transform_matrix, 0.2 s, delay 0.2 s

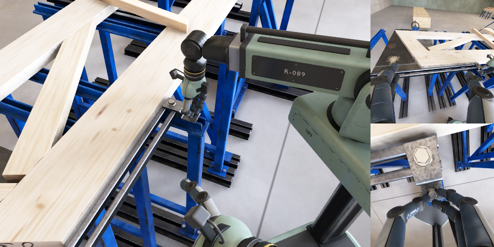R 335 -491 59, 0 0 -100, -81 -58 0, 7, tips 0 -13 145, 12 16 147, -12 5 144. L 586 -43 346, 45 -76 -48, -84 -54 5, 126, tips 0 75 145, 12 -74 147, -12 -74 147. Camera 634 165 782, -26 -63 -73, -93 37 1
right matrix: 0.583 -0.813 -0.001 0.335 -0.813 -0.583 -0.004 -0.491 0.003 0.003 -1.000 0.059; gripper: 0.007; thumb: 0.000 -0.013 0.145; index: 0.012 0.016 0.147; middle: -0.012 0.005 0.144
left matrix: 0.296 -0.843 0.450 0.586 -0.376 -0.536 -0.756 -0.043 0.878 0.054 -0.476 0.346; gripper: 0.126; thumb: 0.000 0.075 0.145; index: 0.012 -0.074 0.147; middle: -0.012 -0.074 0.147

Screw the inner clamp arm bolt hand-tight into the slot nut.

right matrix: 0.045 -0.999 -0.004 0.339 -0.999 -0.045 -0.003 -0.492 0.003 0.004 -1.000 0.058; gripper: 0.000; thumb: 0.000 -0.002 0.140; index: 0.012 0.003 0.143; middle: -0.012 0.004 0.143
left matrix: 0.296 -0.843 0.450 0.586 -0.376 -0.536 -0.756 -0.043 0.878 0.055 -0.476 0.346
